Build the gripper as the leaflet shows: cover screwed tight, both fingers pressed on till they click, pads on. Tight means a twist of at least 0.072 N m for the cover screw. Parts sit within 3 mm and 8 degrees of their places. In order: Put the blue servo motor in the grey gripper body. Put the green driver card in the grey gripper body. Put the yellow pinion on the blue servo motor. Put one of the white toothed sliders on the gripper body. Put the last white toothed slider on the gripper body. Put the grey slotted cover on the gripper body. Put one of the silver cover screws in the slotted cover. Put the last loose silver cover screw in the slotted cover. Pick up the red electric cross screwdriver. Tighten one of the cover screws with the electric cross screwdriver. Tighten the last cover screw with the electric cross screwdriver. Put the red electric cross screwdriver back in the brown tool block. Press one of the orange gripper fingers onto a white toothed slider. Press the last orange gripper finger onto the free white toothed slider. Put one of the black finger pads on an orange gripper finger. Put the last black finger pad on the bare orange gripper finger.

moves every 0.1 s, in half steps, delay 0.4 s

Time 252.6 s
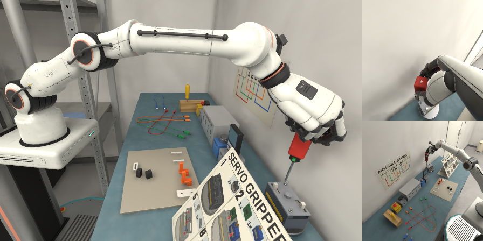C526 R590557359538584538568502427036t520538677i533595677m508596678r486561579l469559572e440513386

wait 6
R496476500
R494452504t502527492i499490497m500485494
R489434522
R484436545500496500500
R477446575500494500500
R471464590500492500500
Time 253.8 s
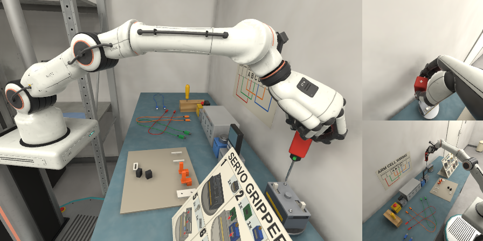C526 R590555359538584538568502427036t520538677i533594677m508596678r486561579l469559572e440513386

R470478598500488500500
R472486599499488502500
R471494600499486502500
R471494600500486500500
